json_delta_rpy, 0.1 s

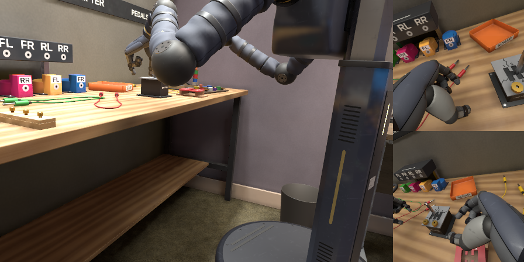R 568 29 913, -33 75 -57, 91 41 0, 17, tips 15 25 125, 15 69 125, 6 44 74, -10 40 66, -21 39 60. L 492 305 849, 19 -29 -94, -83 -55 0, 30, tips 15 -16 124, 15 -78 126, 7 -44 73, -10 -41 64, -21 -39 58. Base. Camera -359 845 882, 70 -68 -22, -68 -73 7

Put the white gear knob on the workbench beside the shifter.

{"left": {"position": {"x": -16.5, "y": 1.2, "z": 1.3}, "rotation": {"roll": -0.4, "pitch": -0.1, "yaw": -3.7}, "grip": 0.33}}
